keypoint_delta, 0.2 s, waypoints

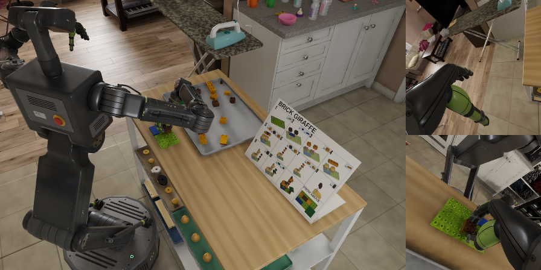R -175 1028 1139, 0 100 -1, -88 0 -47, 26, tips 15 25 124, 23 66 125, 7 66 125, -10 43 56, -22 42 51. L -599 735 1427, 0 100 0, -37 0 -93, 96, tips 15 12 123, 21 -106 124, 4 -106 125, -13 -107 122, -28 -104 102. Base. Camera 1070, 0 69 73, 100 0 0

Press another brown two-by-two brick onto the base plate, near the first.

R500500500487500494513500508t503528490i498486495m499486495r500500500l501499501 L500500500500500500500500500 B500500500
